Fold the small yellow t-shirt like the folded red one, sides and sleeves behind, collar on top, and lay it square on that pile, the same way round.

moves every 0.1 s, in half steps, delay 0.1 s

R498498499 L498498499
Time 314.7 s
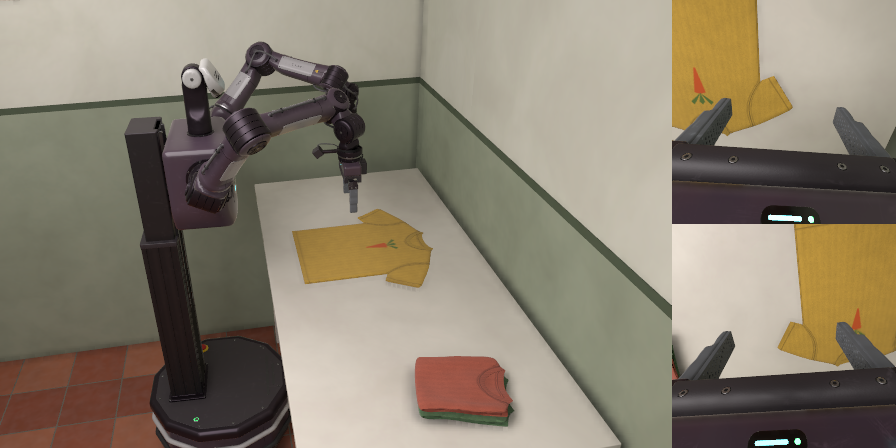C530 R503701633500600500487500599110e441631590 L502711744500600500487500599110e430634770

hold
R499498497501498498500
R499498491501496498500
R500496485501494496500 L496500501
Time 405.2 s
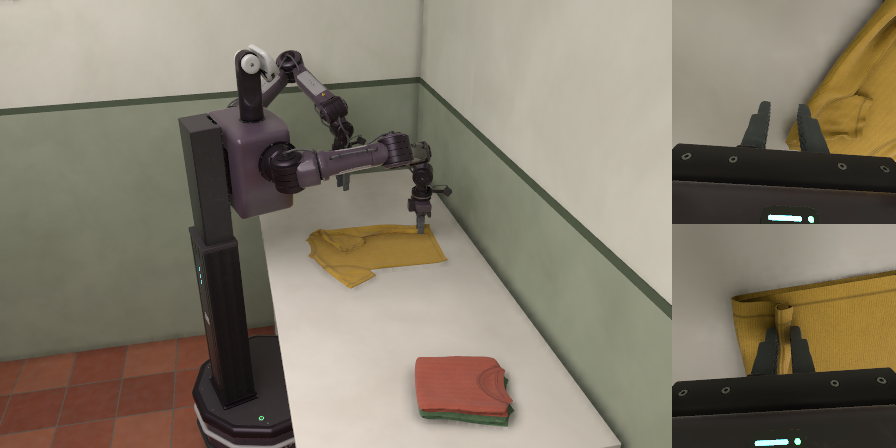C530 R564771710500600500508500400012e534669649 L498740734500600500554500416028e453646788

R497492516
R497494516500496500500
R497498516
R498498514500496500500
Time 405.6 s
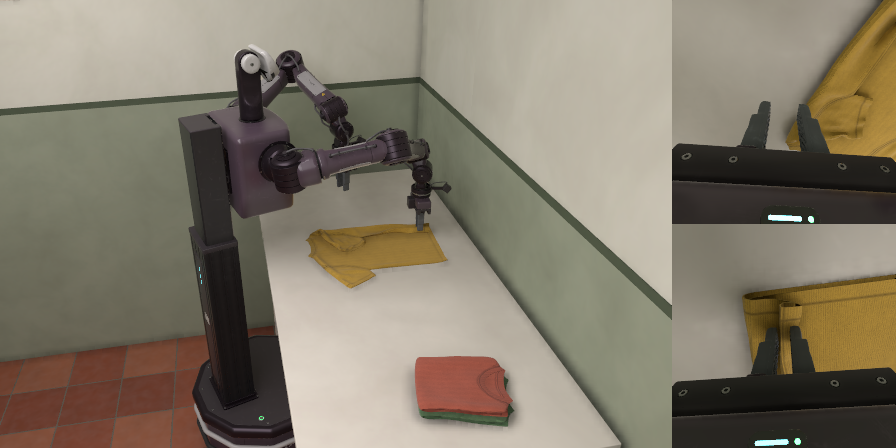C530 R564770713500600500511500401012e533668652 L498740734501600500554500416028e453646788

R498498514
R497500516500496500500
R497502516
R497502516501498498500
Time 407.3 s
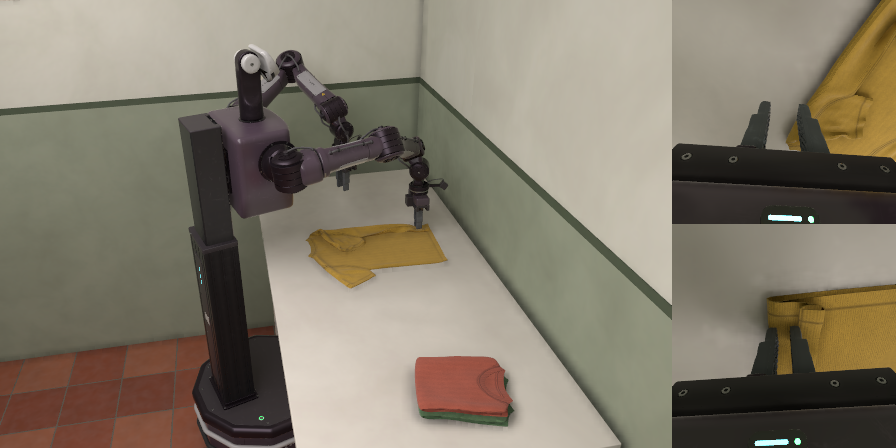C530 R564773721501600492515492402012e529672666 L498740734501600500554500416028e453646788

hold
R497500497500500500504
R497500495500500500508
R498500493
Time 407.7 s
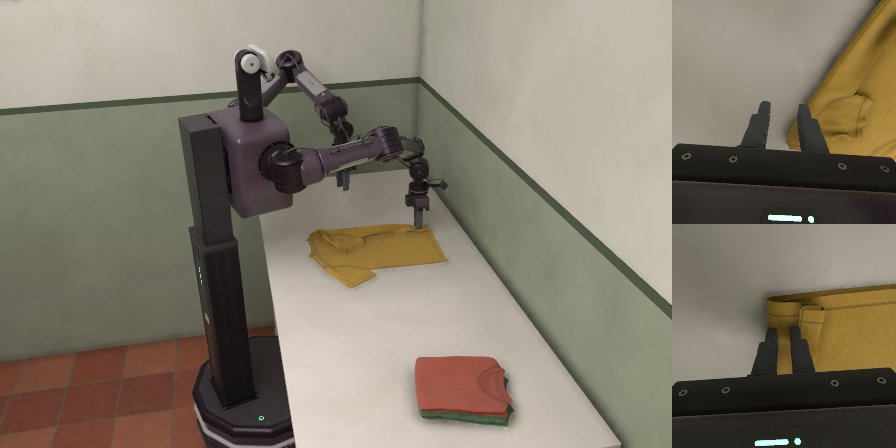C530 R564773720501600491515491402012e529672667 L498740734501600500554500416028e453646788

R498500493500500500512
R500498494
R500498494500500500504
R498500493
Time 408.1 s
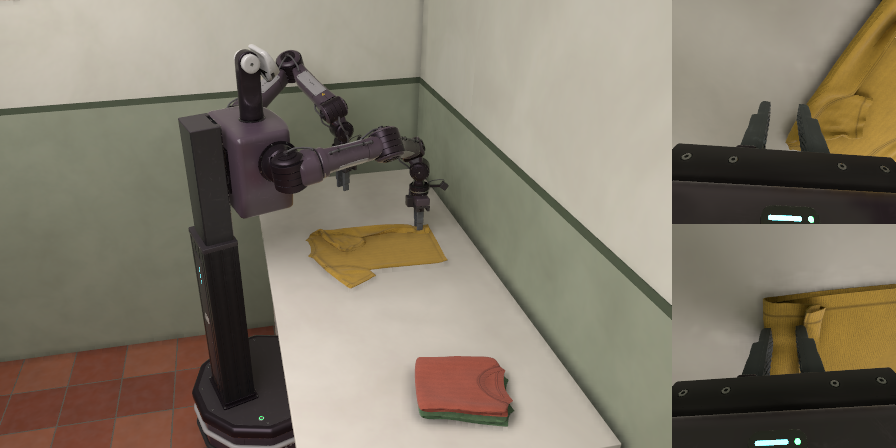C530 R564773719501600491515491402028e529672666 L498740734501600500554500416028e453646788

R498500493500500500504
R500498494
R500498494500500500504
R498498493
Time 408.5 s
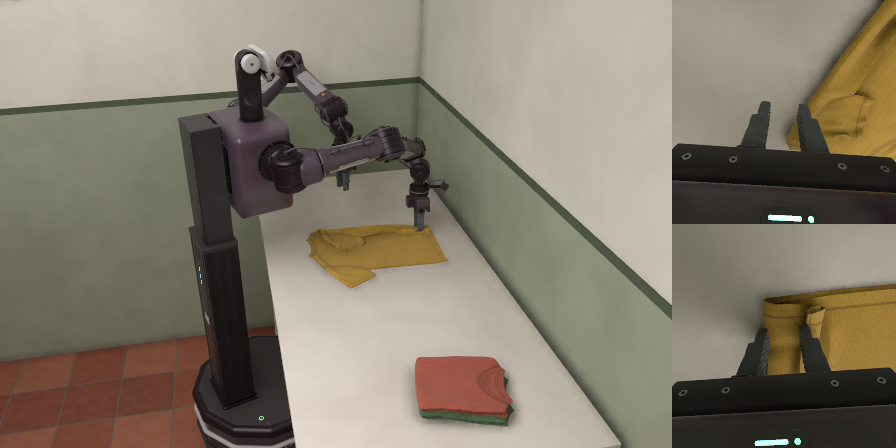C530 R564773718501600491515491402036e530671665 L498740734501600500554500416028e453646788

R498498493500500500504
hold
R499498496500500500505
R498498493
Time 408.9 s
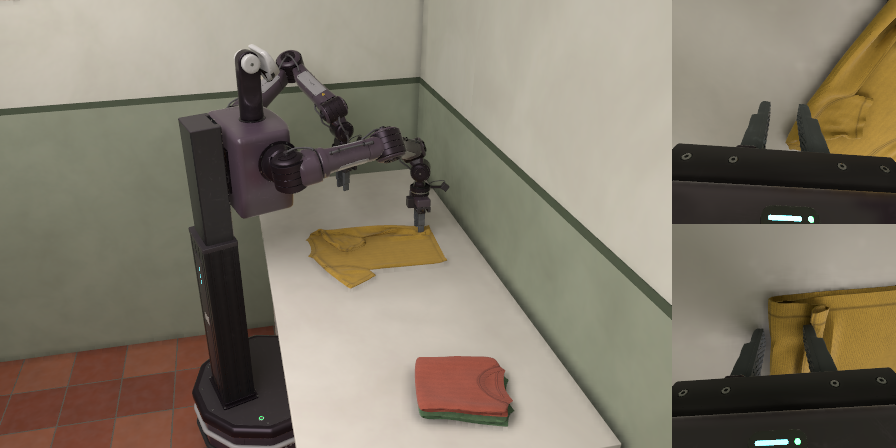C530 R564773717501600491515491402045e530671664 L498740734501600500554500416028e453646788

R498498493501500498504
R498498493
R500498494500500500504
R499498496
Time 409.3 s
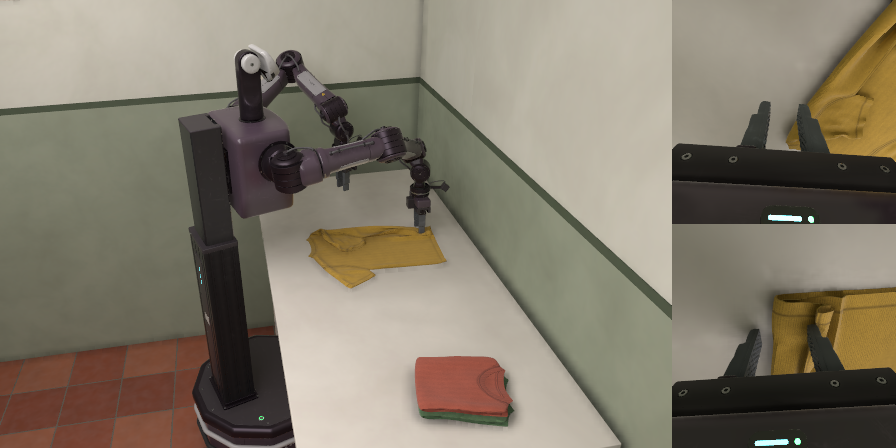C530 R565773716502600491515491402053e531671663 L498740734501600500554500416028e453646788

R497500495500500500504
R498498493
R498498493500500500504
R498498493
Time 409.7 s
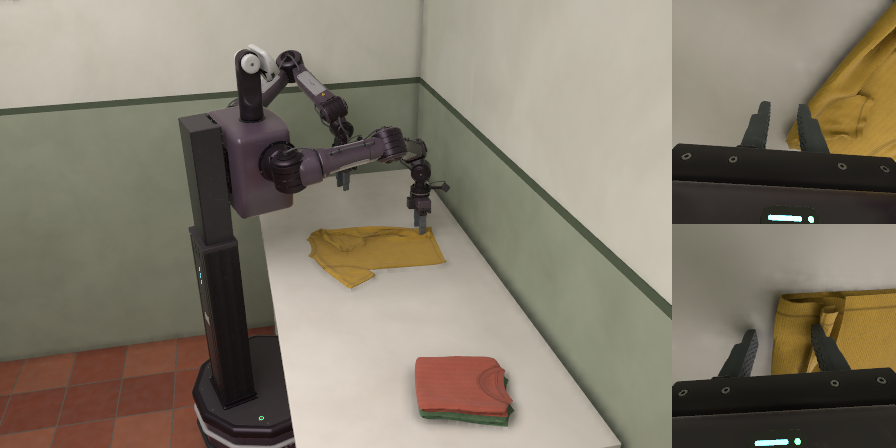C530 R565773715501600491515491402061e531670662 L498740734501600500554500416028e453646788

R498498493500500500504
hold
R497498495500500500504
R498498493
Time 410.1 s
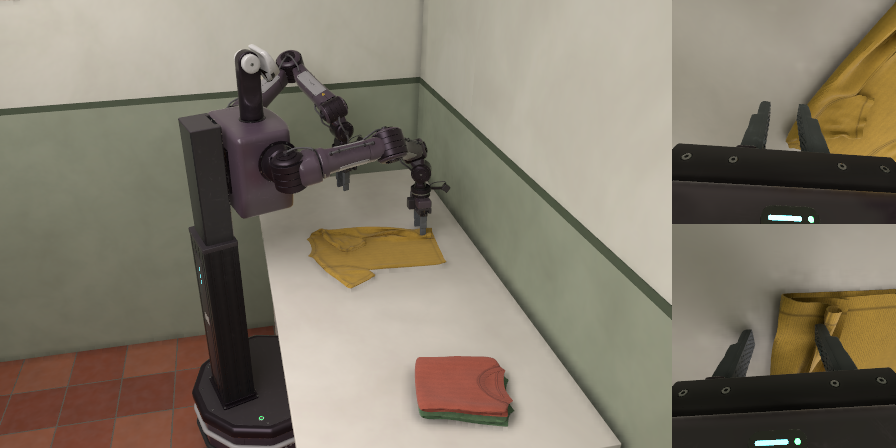C530 R565773714501600491515491402069e531670661 L498740734501600500554500416028e453646788

R500498494
hold
hold
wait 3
R496498501502500501500
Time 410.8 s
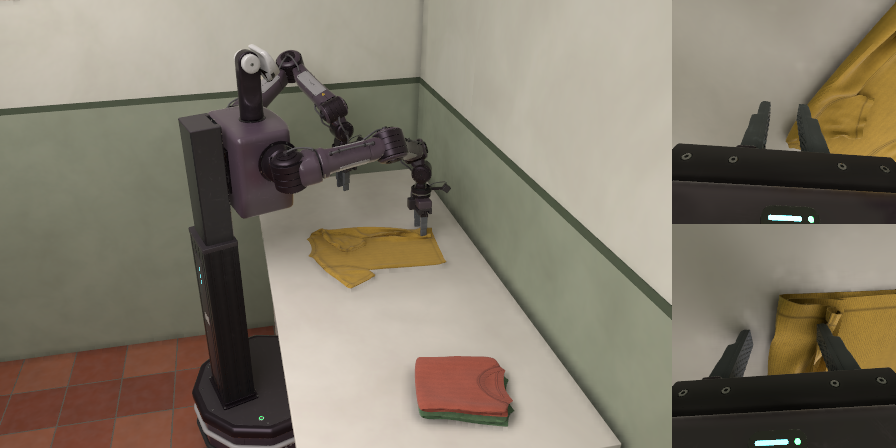C530 R565773714501600491515491402069e531670661 L498740734501600500554500416028e453646788

R497500503
R498500506502500501500
R496500507503500499500
R495498509504500499500
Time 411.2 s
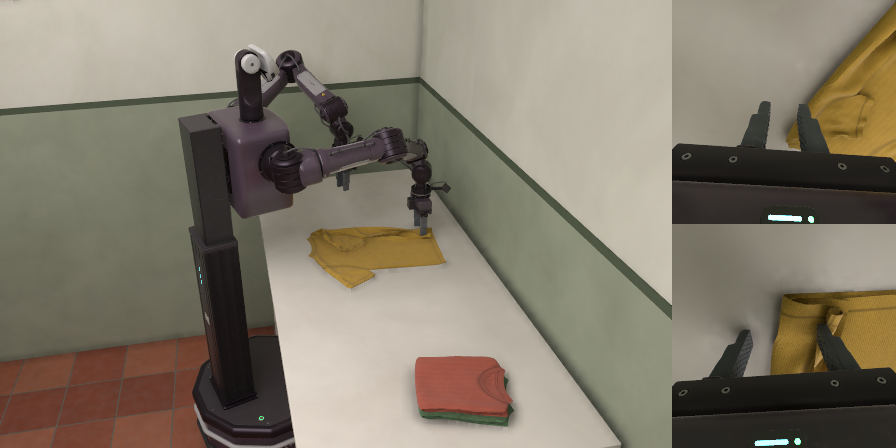C530 R565773715501600492515492401069e531670661 L498740734501600500554500416028e453646788

R496498511504500501500
R496498511504500501500
R496500513504500499500
R496500513504500499500
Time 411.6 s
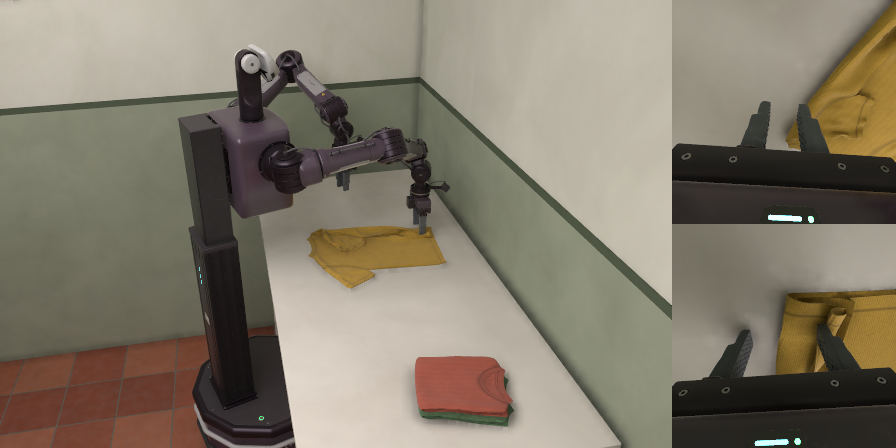C530 R564773717500600495515495401069e531671661 L498740734501600500554500416028e453646788

R496498513
R496498513504500501500
R496498513
R496498513
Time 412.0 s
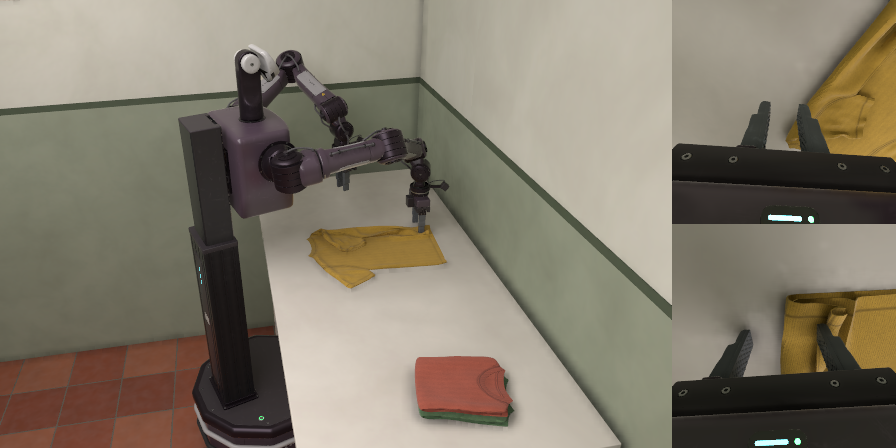C530 R564773721500600498515498401069e531671662 L498740734501600500554500416028e453646788

R496500513503500499500
R496500513
R496498511502500501500
R494498511
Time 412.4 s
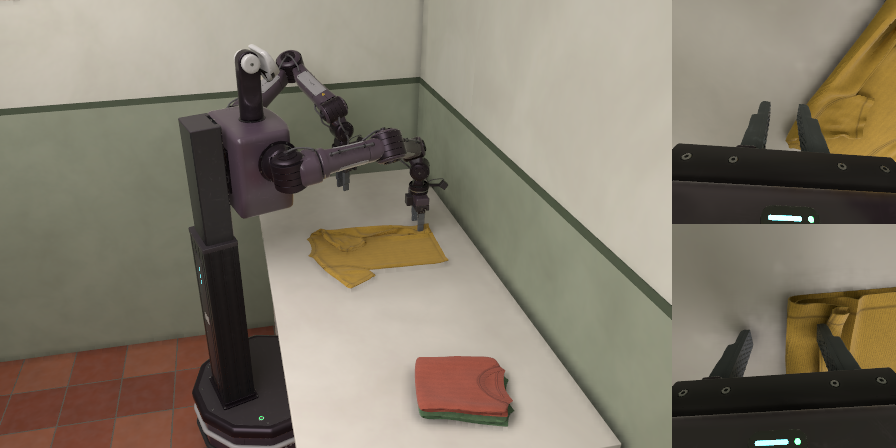C530 R564773724500600499515499401069e530672664 L498740734501600500554500416028e453646788

R496500511
R496500511
R497498510
R496498505
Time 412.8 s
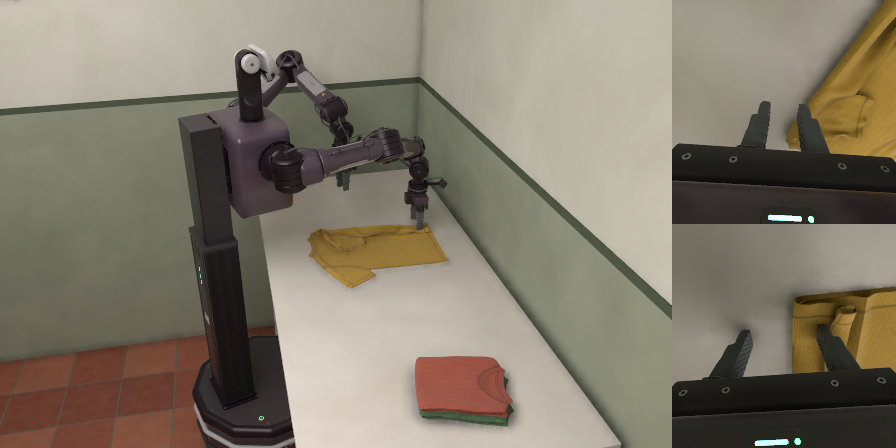C530 R563773727500600499515499401069e529673667 L498740734501600500554500416028e453646788

R497498503
hold
hold
hold
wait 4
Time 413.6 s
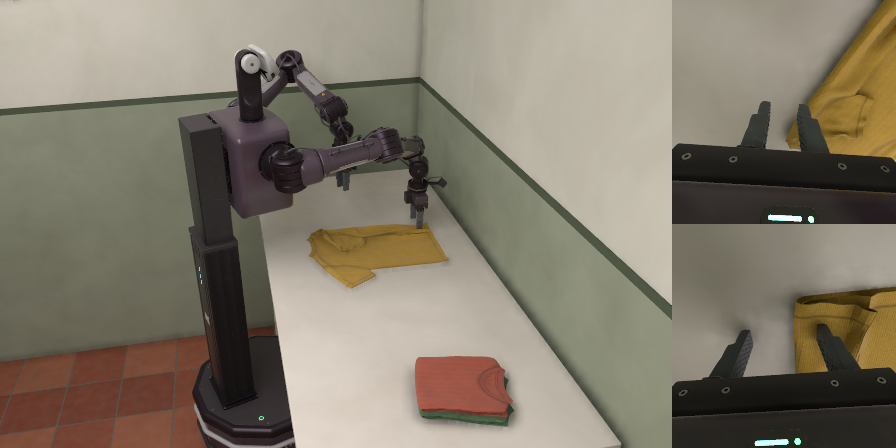C530 R563773728500600499515499401069e529673668 L498740734501600500554500416028e453646788

hold
R497498501
R496498505
R496498507
R498498508
R498498508
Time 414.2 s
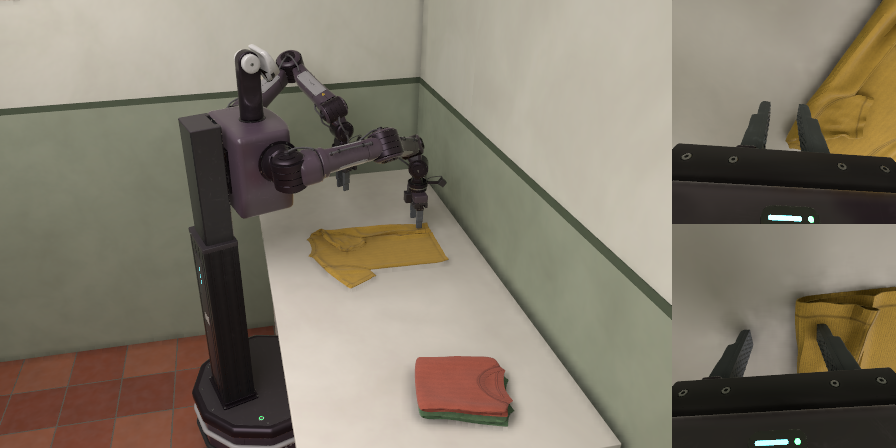C530 R563773729500600499515499401069e528673669 L498740734501600500554500416028e453646788

R495498509
R496498507
R496498505
R497498503
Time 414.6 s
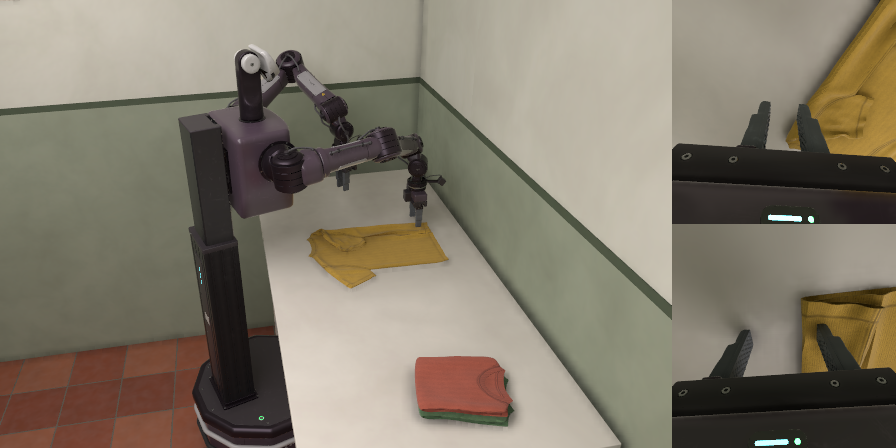C530 R563773731500600499515499401069e527674671 L498740734501600500554500416028e453646788

R497492501
R499486497
R497476495
R498468493502500501491
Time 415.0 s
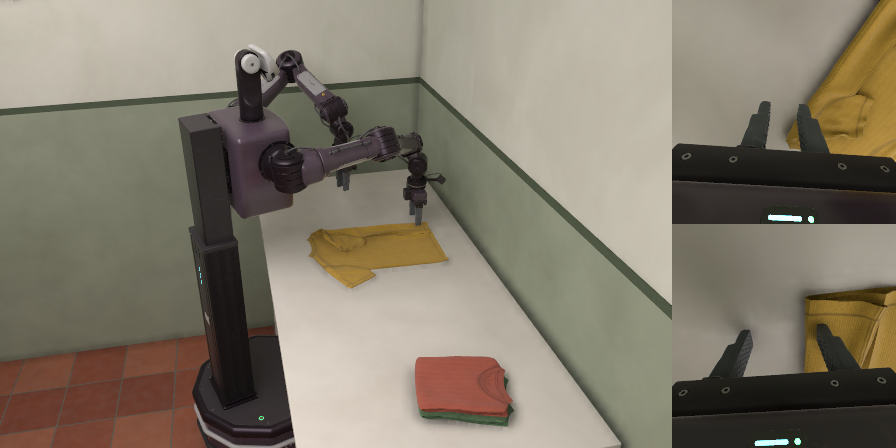C530 R563771732500600499515499401069e527673671 L498740734501600500554500416028e453646788

R498456487
R496446480500500500481
R494438473
R494434467500500500474e504456468
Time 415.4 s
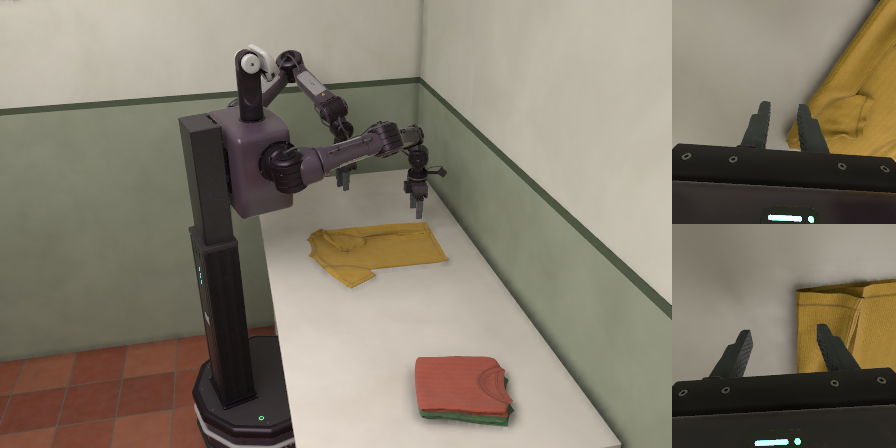C530 R563762729500600500516500401066e529667667 L498740734500600500554500416028e453646788

R496440465e502460467
R495452463500500500490e501468469
R496464467e502480473
R497474476
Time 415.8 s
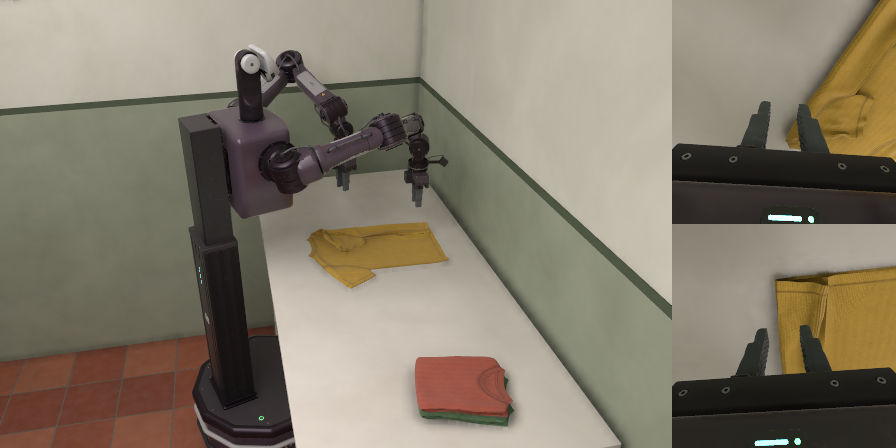C530 R562750722500600500516500401030e530658657 L498740734500600500554500416028e453646788

R496486486
hold
hold
hold
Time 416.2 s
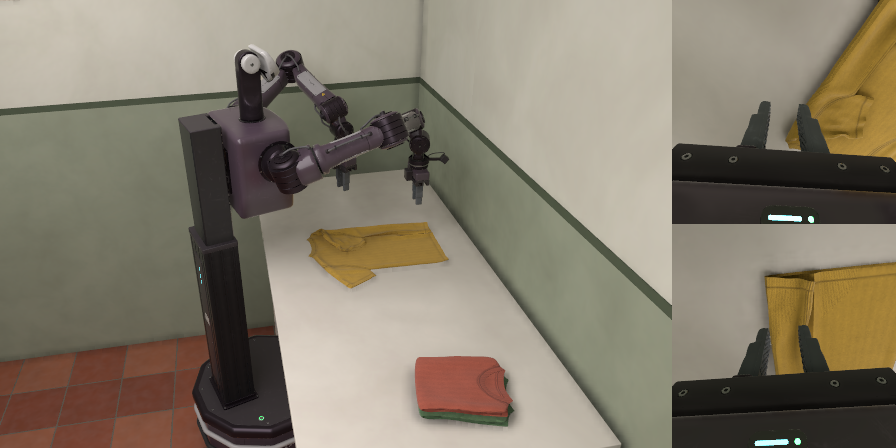C530 R562746719500600500516500401030e530656653 L498740734501600500554500416028e453646788

hold
hold
B500501494
B500502483
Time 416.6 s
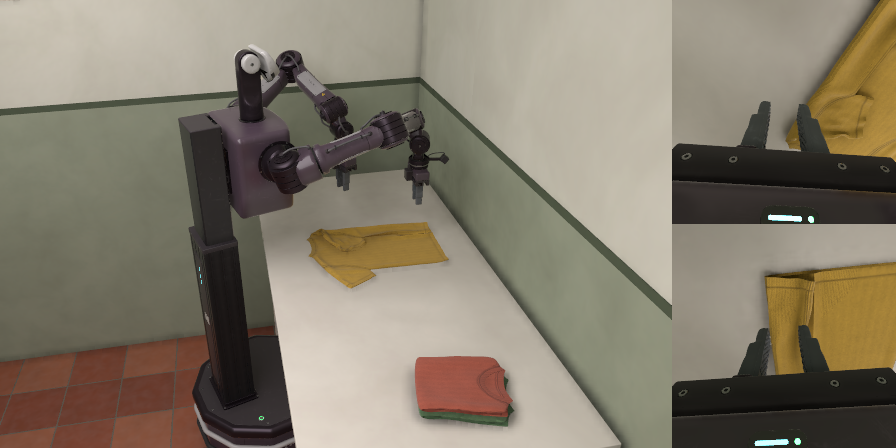C530 R562746719500600500516500401030e530656654 L498740734501600500554500416028e453646788

B501503471
B501505460
B502506450
B502507442
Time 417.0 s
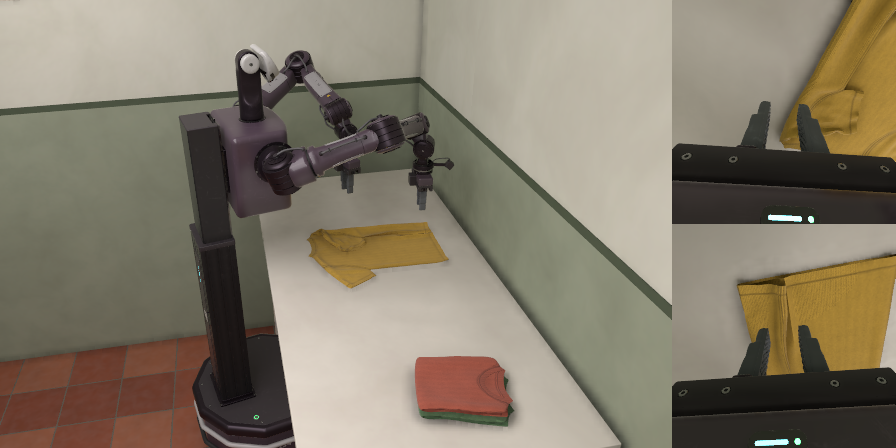C530 R565746706500600500506500400030e527656646 L503740727500600500545500411028e461646786

B502508435
B502509429
B503509425
R498498499 B503509424
